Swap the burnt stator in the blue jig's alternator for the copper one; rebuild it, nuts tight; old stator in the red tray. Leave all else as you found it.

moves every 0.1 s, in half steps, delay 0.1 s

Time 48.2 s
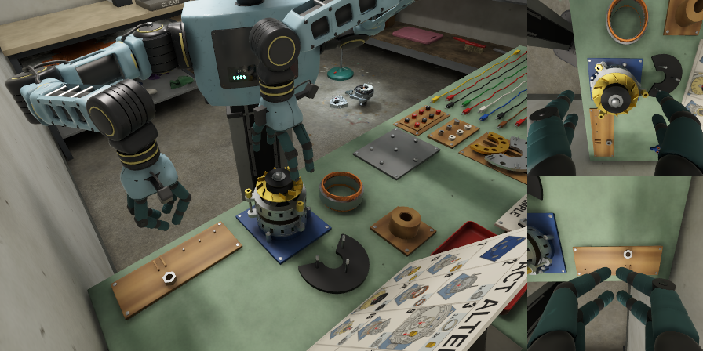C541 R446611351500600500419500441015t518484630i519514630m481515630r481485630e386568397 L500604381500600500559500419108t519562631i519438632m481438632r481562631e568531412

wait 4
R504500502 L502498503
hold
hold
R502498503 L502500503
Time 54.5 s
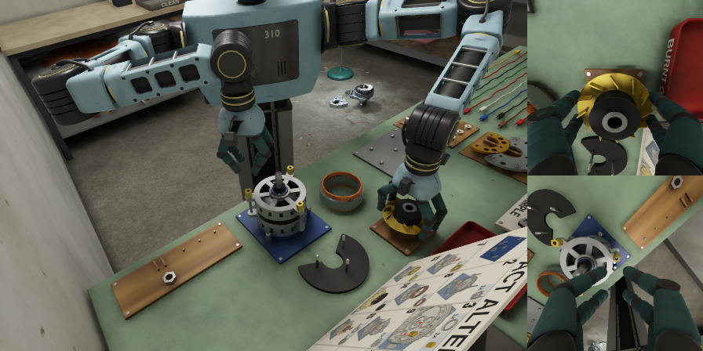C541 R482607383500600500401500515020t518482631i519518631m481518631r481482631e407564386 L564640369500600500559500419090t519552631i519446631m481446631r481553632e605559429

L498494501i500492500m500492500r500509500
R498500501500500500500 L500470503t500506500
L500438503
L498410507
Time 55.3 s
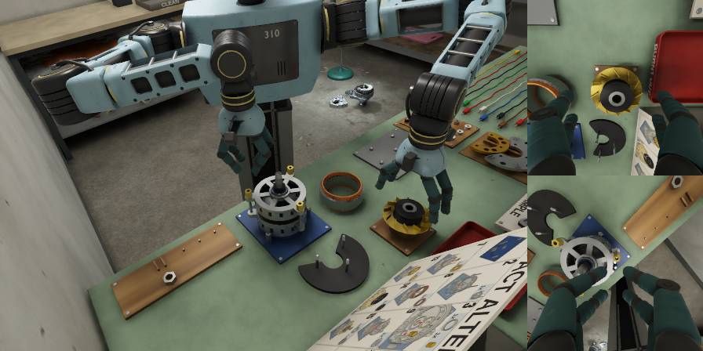C541 R483607382500600500401500515020t518482631i519518631m481518631r481482631e407564386 L563621371500600499559499419110t519563631i519437631m481437631r481563632e606554434

Re498492501 L474378535e495460516
L476400531e494466512
L481424525e495474506
L488452517
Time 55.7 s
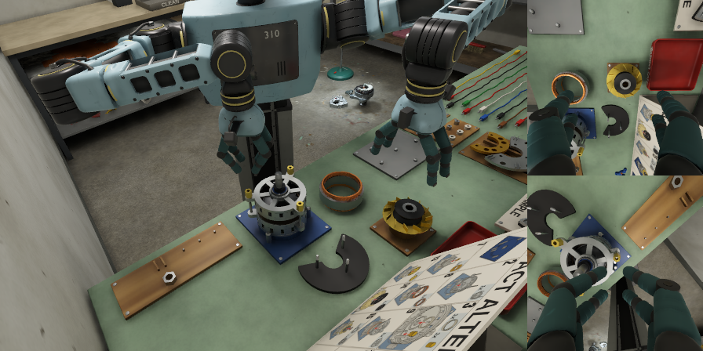C541 R482607383500600500401500515020t518482631i519518631m481518631r481482631e407563386 L560603376500600499559499419110t519563631i519437631m481437631r481563632e606548437

L493474510
L496488505
hold
hold
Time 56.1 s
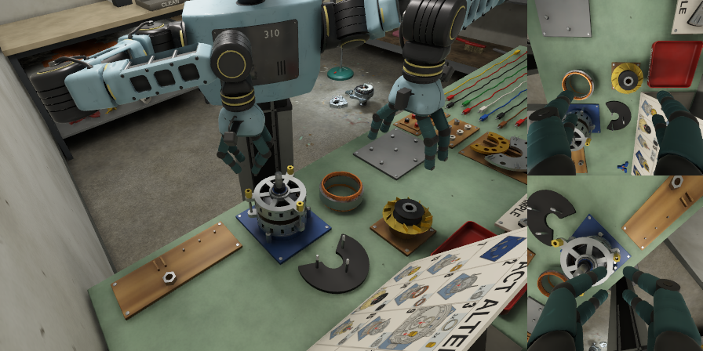C541 R483607382500600500401500515020t518482631i519518631m481518631r481482631e407563386 L559598377500600500559500419110t519563631i519437631m481437631r481563632e606547438

hold
hold
L498498501
R497498502 L496498501
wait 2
R497500502
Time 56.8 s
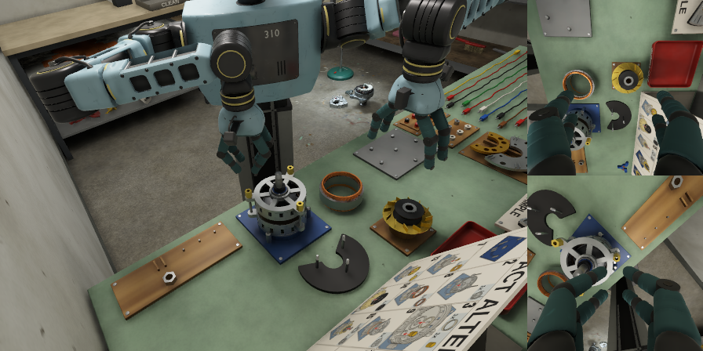C541 R482607382500600500401500515020t518482631i519518631m481518631r481482631e407563386 L558598377500600500559500419110t519563631i519437631m481437631r481563632e606547437

hold
hold
R491512502500462500500
R483524501500424500500
R477536500500392500500
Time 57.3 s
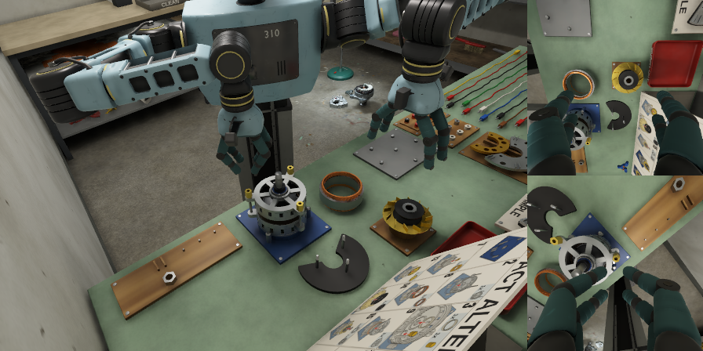C541 R481609383500600500400500500020t518482631i519518631m481518631r481482631e406564387 L558598377500600500559500419110t519563631i519437631m481437631r481563632e606547437

R476544498500384500500
R479552499500400500500
R486558498500426500500
R490554497500456500500
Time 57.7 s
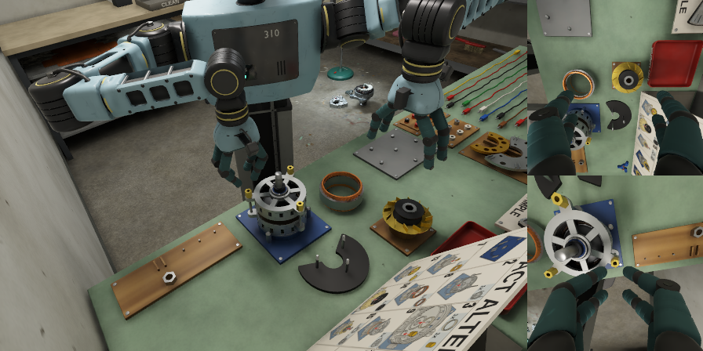C541 R478617382500600500415500447020t518482631i519518631m481518631r481482631e402569388 L558598377500600500559500419110t519563631i519437631m481437631r481563632e606547437

R496548501t500505500i500496500m500496500r500505500
R497530502
Rt500505500i500496500m500495500r500505500
Ri500496500m500496500r500505500
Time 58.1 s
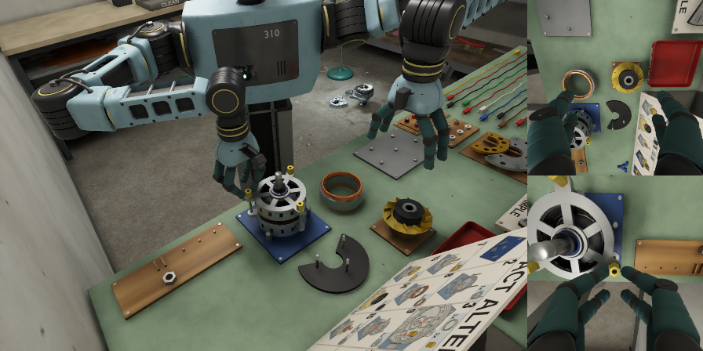C541 R478623382500600501421500439012t518486631i519515631m481515631r481486631e402572388 L558598377500600500559500419110t519563631i519437631m481437631r481563632e606547437

R498502501t500499500i500496500m500496500r500504500
Rt500508497i500490496m500490496r500510496
Rt500523488i500470482m500470482r500530481
Rt500533478i500457464m500459465r500541464
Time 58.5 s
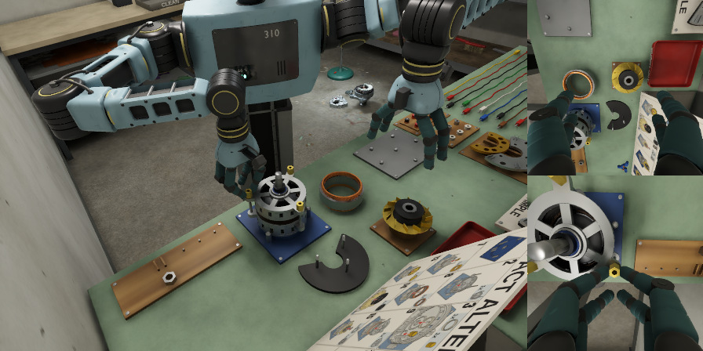C541 R478623382500600501421500439007t518488631i519511630m481506628r481495628e402572388 L558598377500600500559500419110t519563631i519437631m481437631r481563632e606547437

Rt500535475i500455458m500461462r500539461
R498498501499498498500t500535474i500454455m500461460r500539459
Rm500461460r500539459
hold
R497498500500496500500
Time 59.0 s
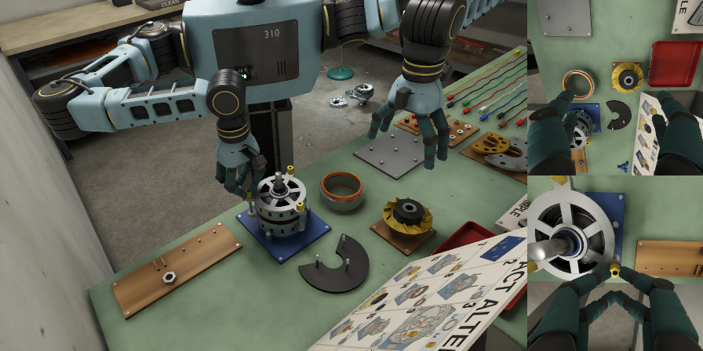C541 R478623382500600500421500438006t518489630i519511630m481505628r481496628e402572388 L558598377500600500559500419110t519563631i519437631m481437631r481563632e606547437

hold
R497498500500492500500
R494498499500486500500
R494498499500476500500
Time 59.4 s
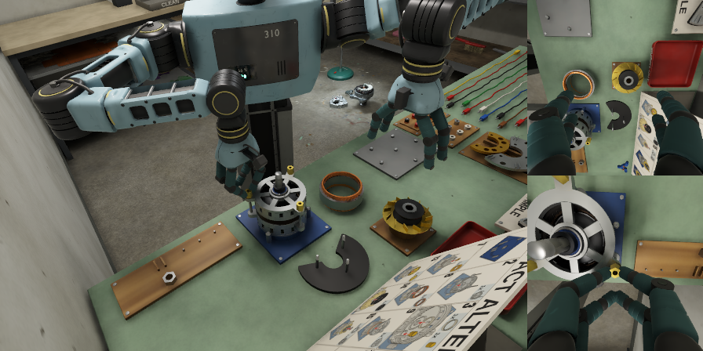C541 R478623382500600500423500436006t518489630i519511630m481505628r481496628e402572388 L558598377500600500559500419110t519563631i519437631m481437631r481563632e606547437

R492498496500458500500
R491498492499436498500
R490498487499408498500t500533476i500455457m500462462r500538462
R491498485499386498500t500533477i500455458m500462463r500538463
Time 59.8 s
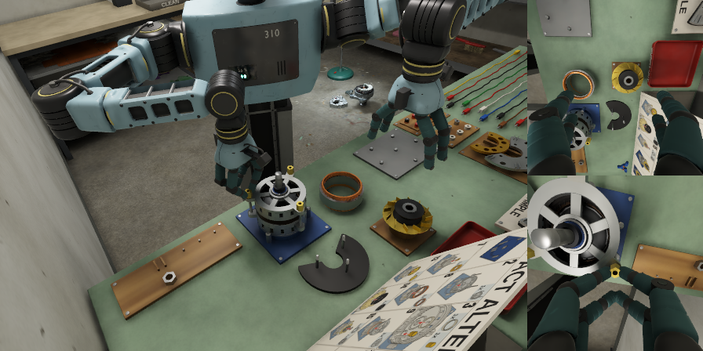C541 R477623381500600500441500419006t519489630i519511630m481505628r481496628e401572388 L558598377500600500559500419110t519563631i519437631m481437631r481563632e606547437

R493498480500370500500
R497496480500364500500t500532478i500456459m500463465r500537464
R501496479500360500500
R505498481500360500500i500456460r500537465
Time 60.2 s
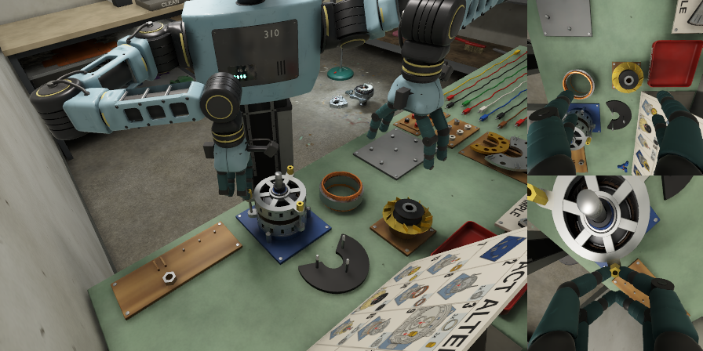C541 R476623378500600500506500400006t519489630i519511630m481505628r481496628e401572388 L558598377500600500559500419110t519563631i519437631m481437631r481563632e606547437

R509498483500360500500e511494494
R512496486500360500500e517490492
R516496488500358500500
R517496492500368500500t500525485i500464473m500470476r500530476
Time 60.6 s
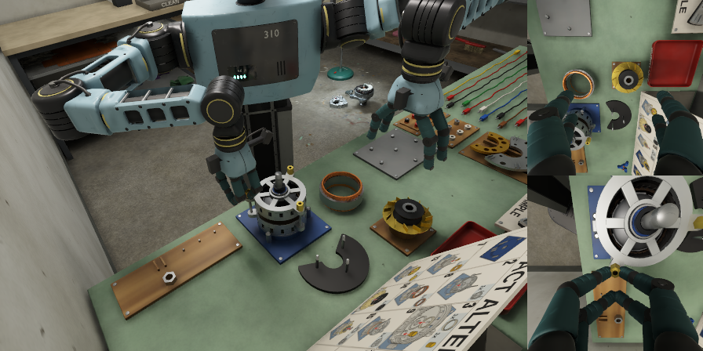C541 R478623374500600500574500433006t519489630i519511630m481505628r481496628e403571387 L558598377500600500559500419110t519563631i519437631m481437631r481563632e606547437

R510498497500406500500t500509496i500486493m500488494r500512494e512512496
R506498501500450500500t500499500i500501500m500501500r500499500e508508497
R500498503500486500500t500497500i500503500m500503500r500497500
R496498505500510500500t500495500i500504500m500504500r500496500
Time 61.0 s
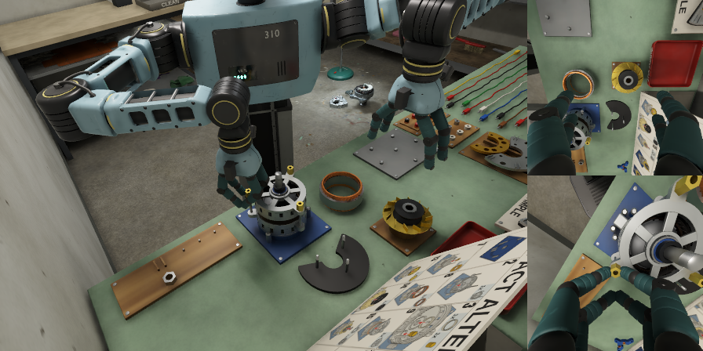C541 R480623373500600500597500475010t519488630i519514631m481507628r481494629e404572387 L558598377500600500559500419110t519563631i519437631m481437631r481563632e606547437

R490498507500556500500t500491500i500507500m500510501r500490501
R485498509499600498500t500494501i500507500m500511502r500489502
R481500515499636498500t500496501i500504500m500509502r500490502
R482500519500652500500m500506502
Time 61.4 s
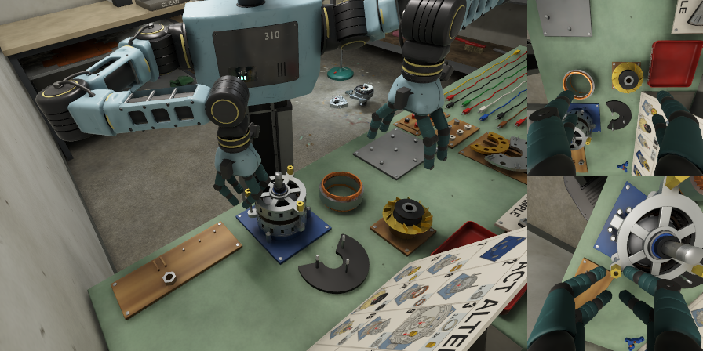C541 R478623374500600500584500446025t519480630i519521631m481516630r481484630e403573388 L558598377500600500559500419110t519563631i519437631m481437631r481563632e605547437

R485500524500658500500r500496501
R489500526500660500500
R495498526500660500500
R501498527500660500500
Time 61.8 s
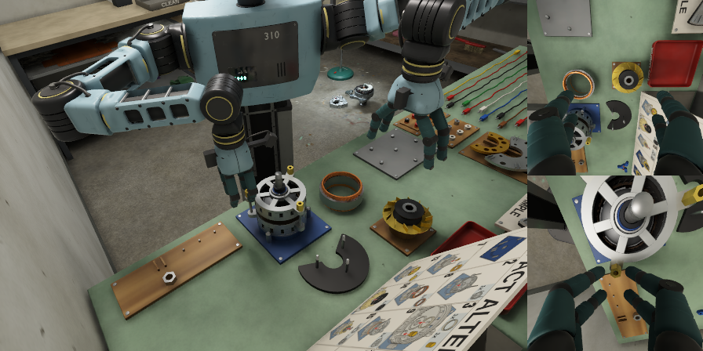C541 R476623377500600500514500401026t519479631i519521631m481520631r481480631e401573388 L558598377500600500559500419110t519563631i519437631m481437631r481563632e605547437

R507498525500660500500
R513500523500660500500m500499500
R517500519500662500500t500507498i500489497m500488496r500511497
R519500515500662500500t500504500i500496500m500495500r500504500
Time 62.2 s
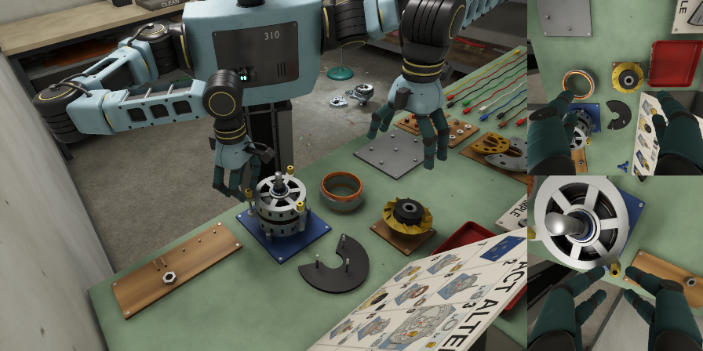C541 R477623381500600500433500426025t519479631i519521631m481520631r481480631e402574388 L558598377500600500559500419110t519563631i519437631m481437631r481563632e605547437

R521498511499660498500t500503501i500497501m500496501r500504501
R520498507499652498500t500502501i500499501m500499501r500502501
R515500503500608500500t500504501i500497501m500496501r500503501
R508500504500558500500t500505500i500496500m500496500r500505500
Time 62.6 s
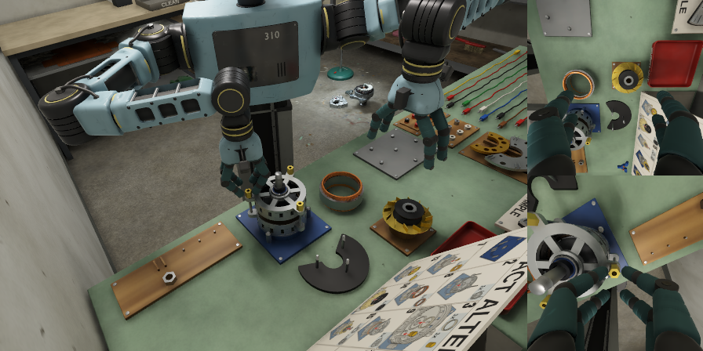C541 R481623382500600500400500502015t519484631i519516631m481514631r481486631e405575387 L558598377500600500559500419110t519563631i519437631m481437631r481563632e605547437

R502500503500516500500t499500500i500496500
R495500504500490500500t500507497i500492497m500492497r500508497e496490501
R488500501500444500500t500519491i500475487m500475486r500525486e492492503
R480498500500400500500t500529483i500462473m500464472r500536473
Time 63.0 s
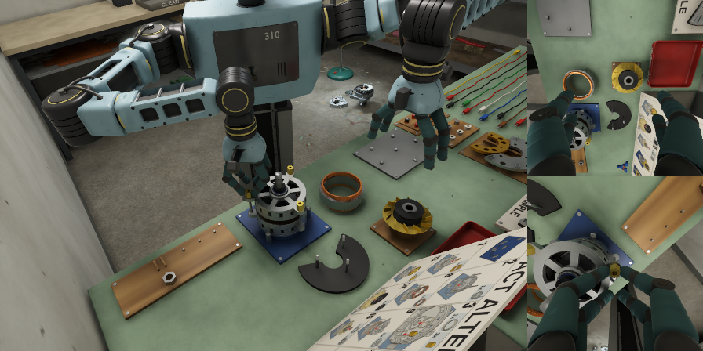C541 R481623383500600500401500514009t519487631i519512631m481507630r481493630e405574387 L558598377500600500559500419110t519563631i519437631m481437631r481563632e605547437

R476498498500364500500t500529482i500462471m500466472r500534473
R474498492500348500500t500528483i500462472m500467474r500532474
R476498488500342500500t500527484m500468475r500532475
R479498483500340500500 L497498502
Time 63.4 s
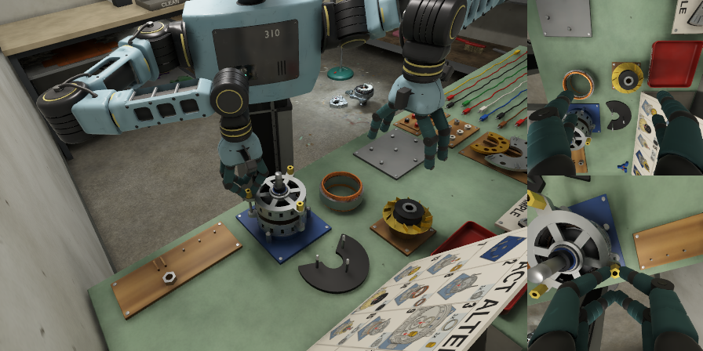C541 R478623382500600500416500446006t519489630i519511630m481504628r481495628e402574388 L558598377500600500559500419110t519563631i519437631m481437631r481563632e606547437

R484498479500340500500
R489498479500340500500
R495498476500340500500
R500496477500340500500
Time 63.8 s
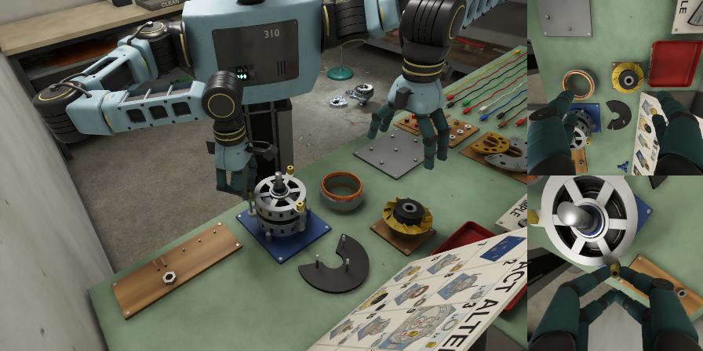C541 R476623378499600500488500401006t519489630i519511630m481504628r481495628e401574388 L558598377500600500559500419110t519563631i519437631m481437631r481563632e606547437

R506496478500340500500
R511498481500340500500
R516498485500338500500
R516498488500348500500
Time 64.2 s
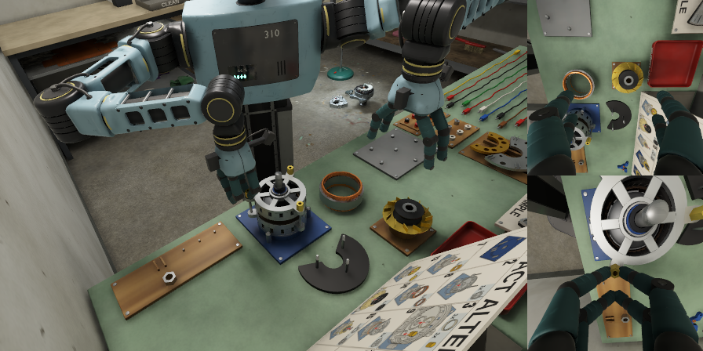C541 R477623375499600500569501427006t519489630i519511630m481504628r481495628e403574388 L558598377500600500559500419110t519563631i519437631m481437631r481563632e606547437

R510496493500390500500
R503496498499436498500
R500498500
Rt500525485i500463472
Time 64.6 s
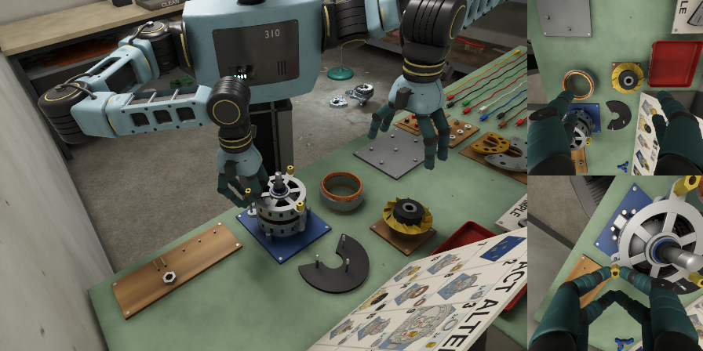C541 R480623373500600500597500477006t519489630i519511630m481504628r481495628e404574387 L558598377500600500559500419110t519563631i519437631m481437631r481563632e606547437

R496498501500498500500
hold
R497500502500500500500
hold
hold
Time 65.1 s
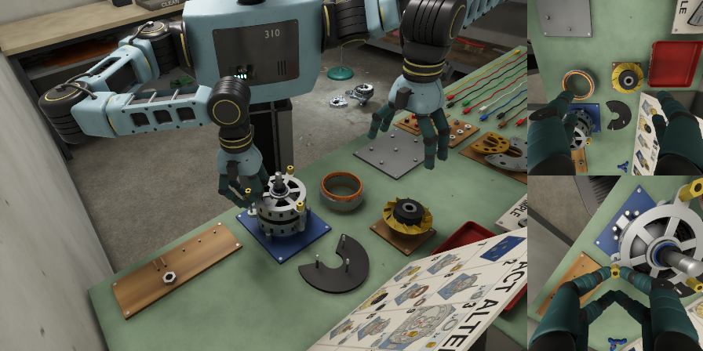C541 R480623373500600500598500479006t519489630i519511630m481504628r481495628e405574387 L558598377500600500559500419110t519563631i519437631m481437631r481563632e606547437

hold
R497498502500504500500t500522488i500466477m500472480r500528480
R497496502500508500500t500510496i500484493m500487493r500513493
R497496502500510500500t500499500i500501500m500501500r500499500
R495496504500520500500t500497500i500503500m500504500r500496500
R490498507500558500500t500496500i500504500m500506500r500494500
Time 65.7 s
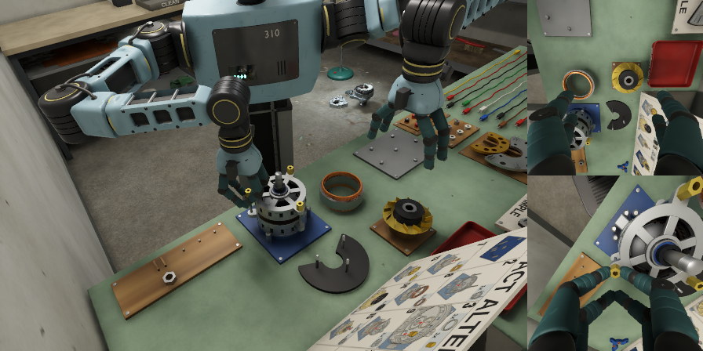C541 R480623373500600500597500476010t519487630i519513631m481506629r481493629e404574387 L558598377500600500559500419110t519563631i519437631m481437631r481563632e606547437

R486498511500602500500t500492500i500508500m500512501r500489501
R482500516500636500500m500512502r500489502
R482500519500652500500i500504500r500491501
R484500522500658500500m500505501r500495501
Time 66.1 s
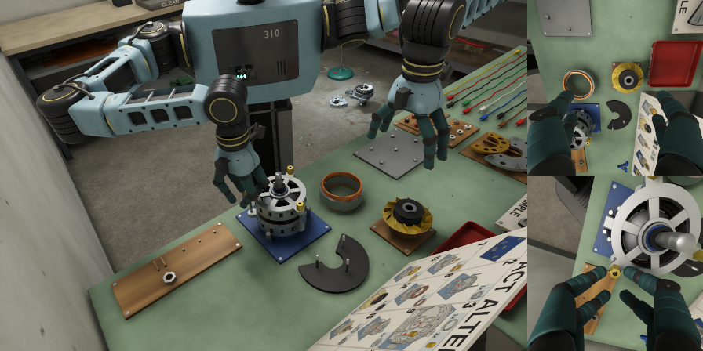C541 R478623375500600500571500430025t519480630i519521631m481517630r481483630e402574388 L558598377500600500559500419110t519563631i519437631m481437631r481563632e606547437

R489500526500658500500t500500501r500497501
R495498526500660500500
R501498527500660500500
R507498525500660500500e503498498
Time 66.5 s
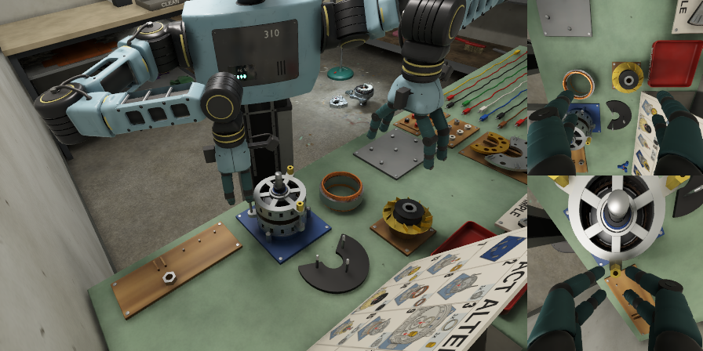C541 R476623378499600500492500400026t519479631i519521631m481520631r481479631e401575388 L558598377500600500559500419110t519563631i519437631m481437631r481563632e606547437

R511500524500660500500t500501500r500501500
R516500521500660500500t500507497i500491497m500491497r500510497
R521500517499662498500t500505500i500496500m500496500r500505500
R523498510499662498500t500504501i500497501m500497501r500504501
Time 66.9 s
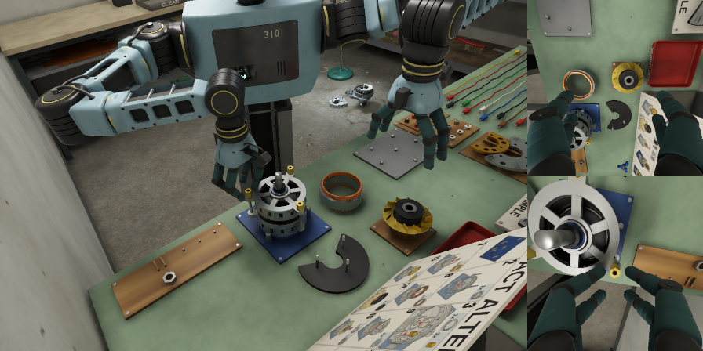C541 R478623382500600500418500443018t519483630i519517630m481517630r481483630e403575388 L558598377500600500559500419110t519563631i519437631m481437631r481563632e606547437

R522498506499652498500t500502501i500498501m500499501r500502501
R515498503500608500500t500505500i500497501m500497501r500504500
R508500504500556500500t500505500i500495500m500496500r500505500
R500500503500516500500t500501500i500495500m500496500r500504500
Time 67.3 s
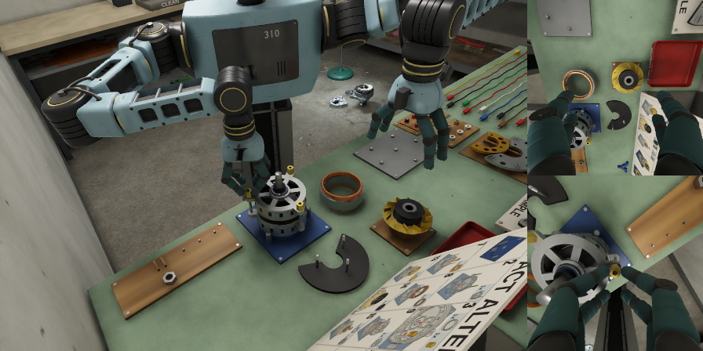C541 R482623382500600500401500513012t519487631i519515631m481515631r481487631e406576387 L558598377500600500559500419110t519563631i519437631m481437631r481563632e606547437

R495500504500490500500t500507497i500490496m500491496r500509496
R488500501500446500500t500521488i500470482m500472483r500528483
R483500501500400500500t500531479i500459467m500461469r500538468
R478498497500364500500t500529482i500461470m500467475r500532474
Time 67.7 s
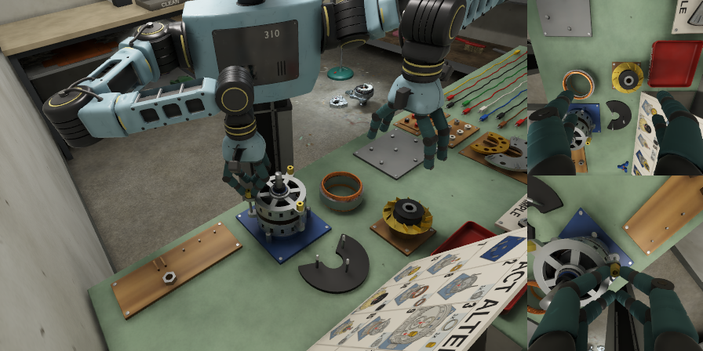C541 R481623383500600500400500503007t519489630i519512631m481506628r481496628e405576387 L558598377500600500559500419110t519563631i519437631m481437631r481563632e606547437

R474498492500348500500t500528482i500460468m500467474r500532473
R477498487500342500500t500530480i500458465m500466471r500534470
R479498483500340500500
R484498479500340500500
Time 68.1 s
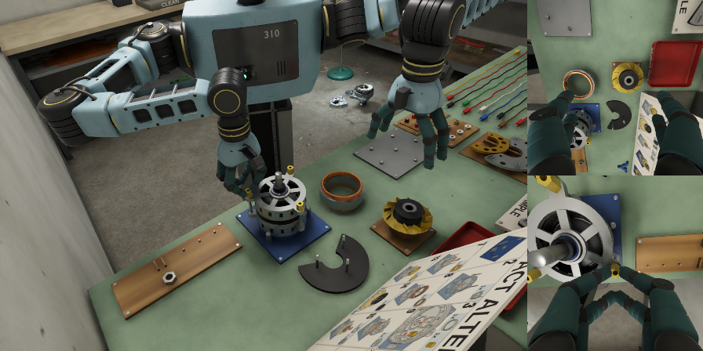C541 R478623381500600500430500429006t519490630i519512630m481505627r481496627e402576388 L558598377500600500559500419110t519563631i519437631m481437631r481563632e606547437

R490498477500340500500
R496498475500340500500
R502498476500340500500e503492498
R507498477500340500500e511490494
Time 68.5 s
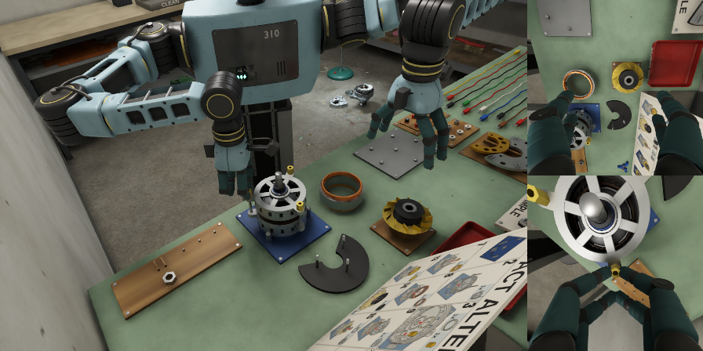C541 R476623377499600500510500400006t519490630i519512630m481505627r481496627e401575388 L558598377500600500559500419110t519563631i519437631m481437631r481563632e606547437

R513498480500340500500e517488492
R518498484500338500500
R520498490500348500500t499524487i500465476m500472480r500528479e518480491
R515498493500392500500t500508496i500487494m500489494r500510494e512472493
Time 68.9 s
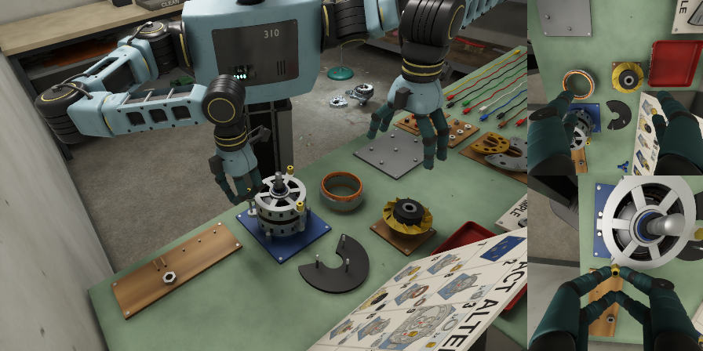C541 R478623374499600500583500444006t519490630i519512630m481505627r481496627e404573387 L558598377500600500559500419110t519563631i519437631m481437631r481563632e606547437

R507496500500442500500t500499500i500501500m500501500r500499500
R501498502500482500500t500497500i500503500m500503500r500497500
R497498502500510500500t500496500i500505500m500505500r500496500
R490498507500556500500t500492500i500508500m500509502r500490502
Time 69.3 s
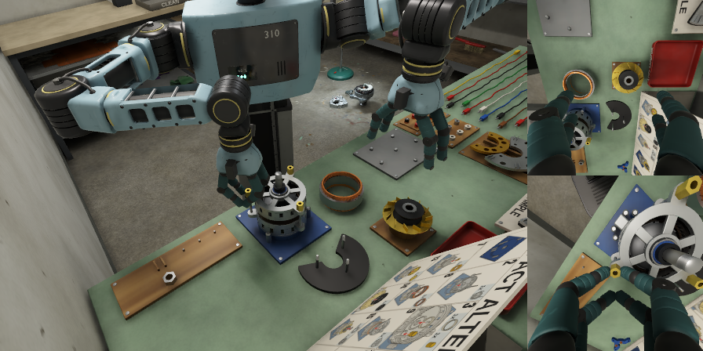C541 R480623373499600500597501475012t519486630i519515631m481508628r481493628e405570387 L558598377500600500559500419110t519563631i519437631m481437631r481563632e606547437

R485498509499602498500m500510502r500489502
R481500515499636498500i500504500m500509502r500490502
R482500519500652500500
R485500524502658499500m500504501r500496501
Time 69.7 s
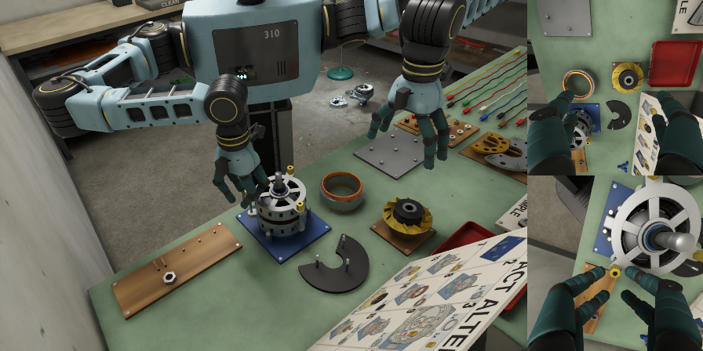C541 R478623375500600500571500430026t519479630i519521631m481518630r481482630e402570388 L558598377500600500559500419110t519563631i519437631m481437631r481563632e606547437

R489500526502660499500t500500501
R495500526500660500500
R501500527500660500500e500496500
R507498525500660500500
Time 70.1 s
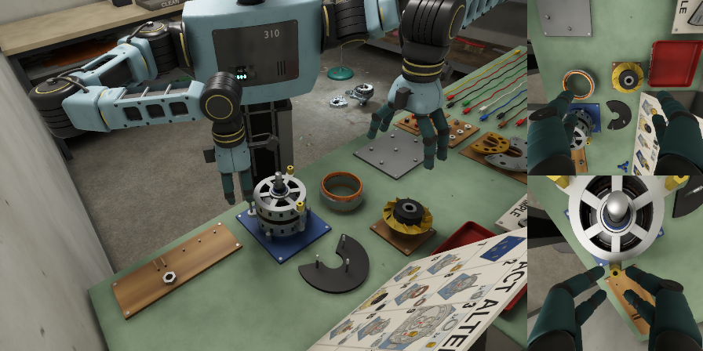C541 R476623378500600500492500400026t519479631i519521631m481521631r481480631e401571388 L558598377500600500559500419110t519563631i519437631m481437631r481563632e606547437

R511498524500660500500t500501499
R516498521500660500500t500508497i500489497m500490497r500511497
R521500517500660500500t500505500i500496500m500496500r500504500
R521500511500660500500i500497501m500497501r500503501
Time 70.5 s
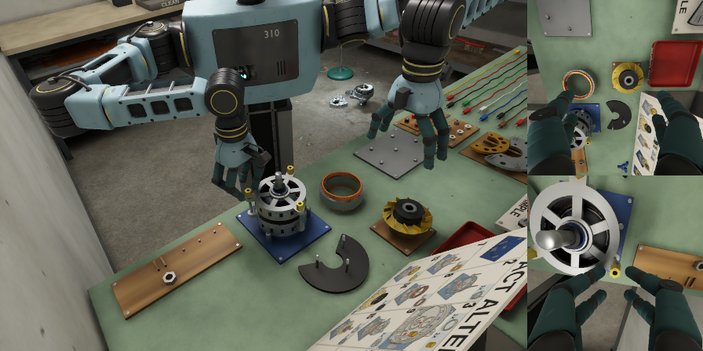C541 R478622382500600500418500443017t519483630i519517630m481517630r481484630e403571388 L558598377500600500559500419110t519563631i519437631m481437631r481563632e606547437

R523500507500652500500t500502501i500498501m500499501r500502501
R515498503500608500500t500504501i500497501m500497501r500503501
R507498502500558500500t500505500i500496500m500496500r500504500
R500498503500518500500t500502500i500495500m500496500r500504500
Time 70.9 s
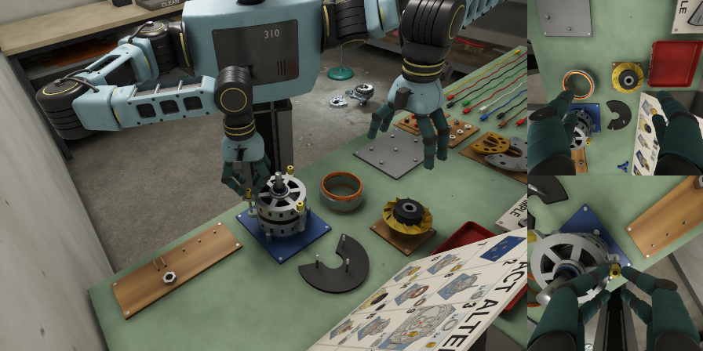C541 R482623383500600500401500513012t519486631i519515631m481514631r481487631e405571386 L558598377500600500559500419110t519563631i519437631m481437631r481563632e606547437

R497500502500490500500t500508497i500490496m500491496r500510496
R488500501499444498500t500522488i500470482m500472483r500529482
R482500499499400498500t500532479i500457465m500461468r500539467e485494507
R478498497500364500500t500530480i500459467m500466472r500533472
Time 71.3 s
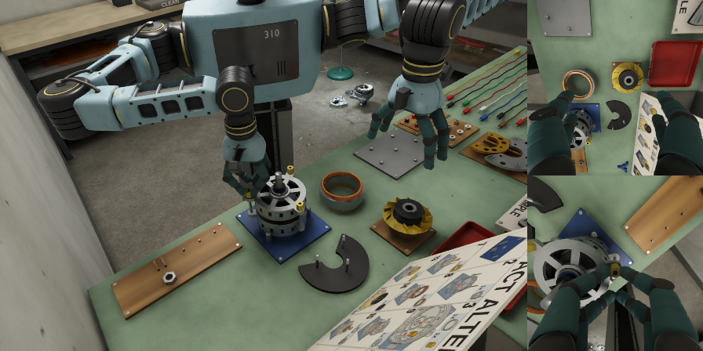C541 R481623383500600500400500502007t519489630i519512631m481506628r481496628e404571387 L558598377500600500559500419110t519563631i519437631m481437631r481563632e606547437

R474498492500348500500t500528482i500460469m500467474r500532474
R477498487500342500500t499529481i500459466m500466472r500533472
R479498483500340500500i500458465m500466471r500534471
R484498479500340500500
